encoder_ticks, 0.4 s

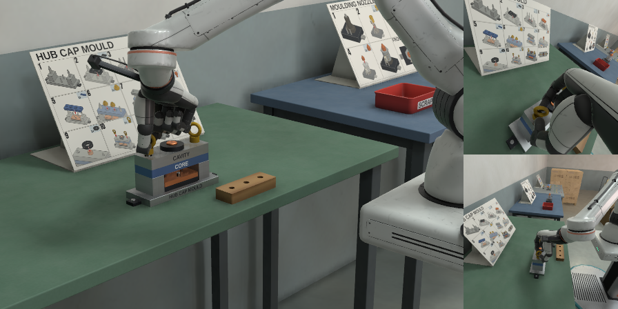R joints -47 31 87 -70 88 106, 598 341 111, 21 3 -98, 45 -89 7, 7, tips 23 46 155, 26 85 157, 9 64 89, -14 61 80, -31 59 73. Torso joints 489. Base. Camera -550 1366 608, 63 -71 -32, -75 -67 -1
1509,2405,3033,1254,3050,3253,7,23,46,155,26,85,157,9,64,89,-14,61,80,-31,59,73,489,0,0,2048

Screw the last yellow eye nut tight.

1483,2469,2942,1164,3198,3151,28,22,28,161,23,103,160,9,61,101,-14,56,87,-30,56,80,489,0,0,2048
